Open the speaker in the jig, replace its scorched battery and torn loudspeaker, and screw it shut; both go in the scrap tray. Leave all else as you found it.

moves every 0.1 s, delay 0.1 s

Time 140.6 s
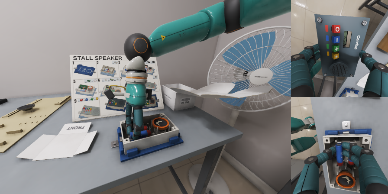C522 R491553305494598479465517592013t500484645i512514646m488514646e563471336 L412530216500600499440501580097t500559645i512444647m488444647e397453146 E454522

hold
hold
hold
Rt500506498i500495498m500495498
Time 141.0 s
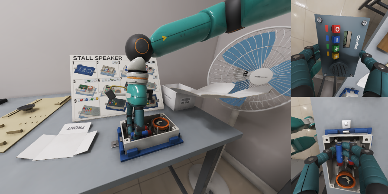C522 R492553306494598479465517592013t500484645i512514646m488514646e564471336 L412530216500600499440501580097t500559645i512444647m488444647e397453146 E454522

Rt500501500i500499500m500499500
Rt500499500i500502500m500502500
Rt500498500i500503500m500503500
hold
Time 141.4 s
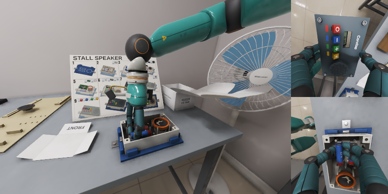C522 R492553306494598479465517592016t500483645i512516647m488516647e564471336 L412530216500600498440501580097t500559645i512444647m488444647e397453146 E454522

hold
R501496500t500498500
R501488500
R501482499504500499500
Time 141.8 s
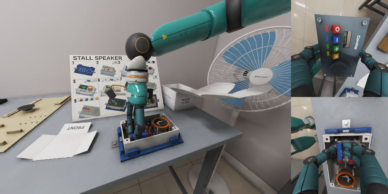C522 R492552306494598479465517592019t500481645i512517647m488517647e564470335 L412530216500600498440501580097t500559645i512444647m488444647e397453146 E454522

R503483497511500497500t500501500i500501500m500501500
R504487497514500496500t500501500
R504491498513500496500t500500501
R503495499509501497500t500499500
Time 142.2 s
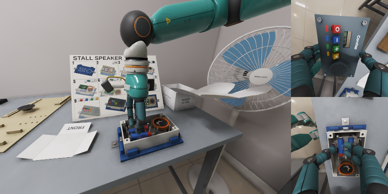C522 R493545305498600494465504594020t500481645i512518647m488518647e563466336 L412530216500600499440501580097t500559645i512444647m488444647e397453146 E454522

hold
Lt500454494m500534497
hold
hold
R496501500499499503500t500504500i500495500m500495500
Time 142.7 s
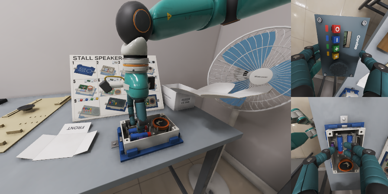C522 R494544305499600500466500594021t500480645i512518647m488518647e560465336 L412530216500600498440501580097t500559645i512444647m488444647e397453146 E454522

R493502500498499506500
R495506500498500505500t500504500i500495500m500495500
R499509500t500504500i500495500m500495500
R501510500t500504500i500495500m500495500
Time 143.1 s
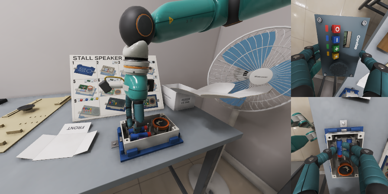C522 R492546305494600498466500594012t500484645i512513647m488513647e562466336 L412530216500600499440501580097t500559645i512444647m488444647e397453146 E454522

R500508500t500504500i500495500m500495500
R500507500t500504500i500495500m500495500
R500506500t500504500i500495500m500495500
R500505500t500504500i500496500m500496500e498499500
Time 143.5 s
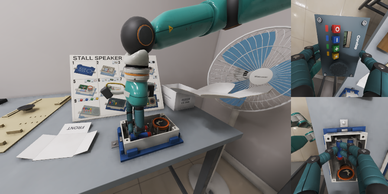C522 R492549305494600497466500594001t500489645i512508647m488508647e562468336 L412530216500600499440501580097t500559645i512444647m488444647e397453146 E454522

R501505500t500504500
R501505500t500502499i500497499m500497499
R502506500t500503498i500496498m500496498
R502507500
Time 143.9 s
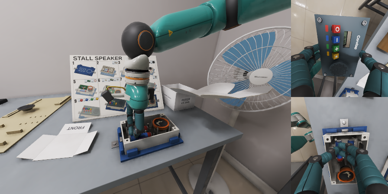C522 R492551305493600498466500594000t500493645i512504646m488504646e561469336 L412530216500600498440501580097t500559645i512444647m488444647e397453146 E454522

R502511500
R502512499
R502512498
hold
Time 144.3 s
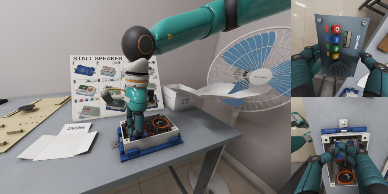C522 R492553306493600498465499594000t500493644i512503646m488505645e561470336 L412530216500600499440501580097t500559645i512444647m488444647e397453147 E454522

hold
R502507498
R503503498
R507501500500500497500
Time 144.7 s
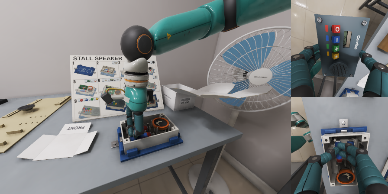C522 R492552306494600498465500594000t500493644i512503646m488505645e561470336 L412530216500600498440501580097t500559645i512444647m488444647e397453147 E454522

R511500501501500495500
R511503501501500496500
R509507501501500497500
R506512501
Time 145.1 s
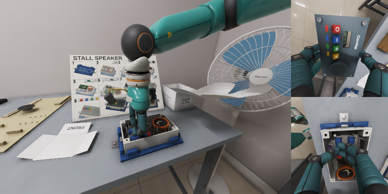C522 R495552307498600500465499594000t500494644i512503645m488504646e561469336 L412530216500600499440501580097t500559645i512444647m488444647e397453146 E454522

R505517499m500497499
R505520499
R505522499
R505523499
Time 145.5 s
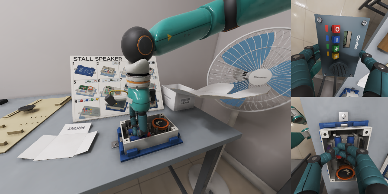C522 R494553307498600501465498594000t500493643i512503644m488504645e560470336 L412530216500600499440501580097t500559645i512444647m488444647e397453147 E454522

hold
R499501502500500500500 L499500502
hold
hold
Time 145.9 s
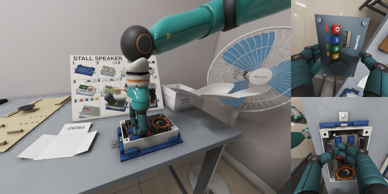C522 R494552307499600500465499594000t500493644i512503645m488503645e560469336 L412531216500600498440502580097t500559645i512444647m488444647e397453147 E454522

R500502501
hold
hold
hold
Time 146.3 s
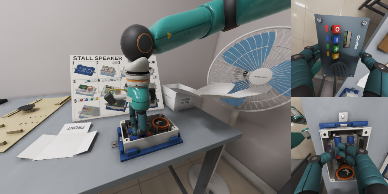C522 R494552307498600501465499594000t500493644i512503645m488503645e560469336 L412530216500600499440501580097t500559645i512444647m488444647e397453146 E454522

hold
R501494501
R503487503
R512486508t500503499
R522491513499500499500t500504499i500498499m500497499
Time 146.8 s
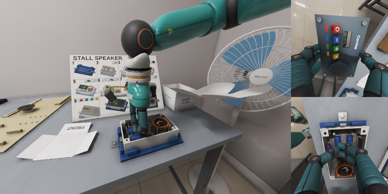C522 R495550307498600501465498594000t500493644i512503645m488503645e562468336 L412530216500600499440501580097t500559645i512444647m488444647e397453146 E454522

R524495513t500505498i500497499 L501500500
R518498510499501499500i500496498m500496498
R509500505t500506497i500495498m500495498
R503501502500500499500t500507497i500494498m500494498
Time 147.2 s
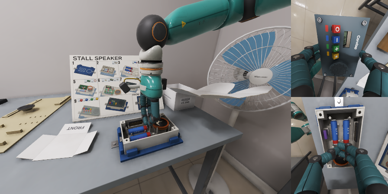C522 R503547313499600500466500594000t500494644i512503645m488503646e572464334 L412530216500600499440501580097t500559645i512444647m488444647e397453146 E454522

Rt500501500i500499500m500499500
Rt500500501i500500501
hold
Ri500499500
Rt500502499
R500501500
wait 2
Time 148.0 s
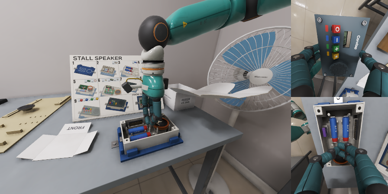C522 R504547313500600500466500594000t500494645i512503647m488503646e572464334 L412530216500600499440501580097t500559645i512444647m488444647e397453146 E454522

R502501500t500499500i500502500m500502500
R503500501t500487501i500515501m500515501
R504500502t500473501i500526501m500527501
R505500502t500471500i500528500m500529500
